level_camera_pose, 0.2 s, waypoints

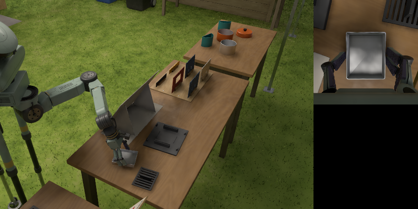R -128 1168 1089, 39 92 -6, -16 0 -99, 103. Base. Camera 1183, 2 60 80, 100 -3 0
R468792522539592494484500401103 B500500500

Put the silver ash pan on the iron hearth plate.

R468792522539592494484500401089
